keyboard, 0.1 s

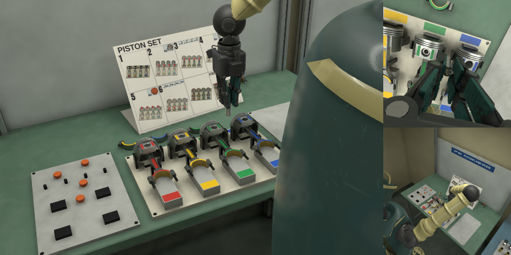R 82 525 1002, -1 100 0, 92 1 38, 13. Base. Camera 675, -3 52 85, 100 5 0

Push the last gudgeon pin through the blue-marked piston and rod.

> d16 f4 w5 x13
